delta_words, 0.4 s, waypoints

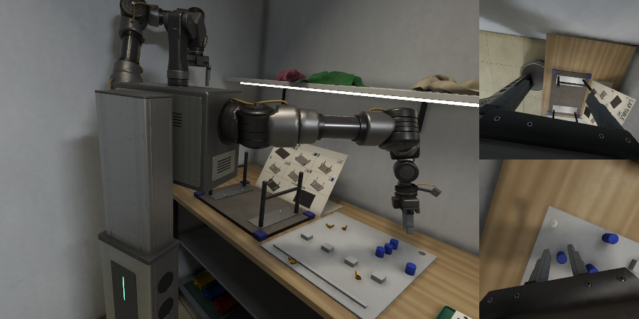R 625 477 880, 19 97 -15, -29 -9 -95, 33. L -201 45 1339, 0 100 0, 83 0 55, 110. Base. Camera 573, 2 29 96, 100 -6 0

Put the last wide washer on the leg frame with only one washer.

R right 61 down 34 near 22 tipaway 3 cw 18 tipright 5 L right 0 tipaway 0 B500500500
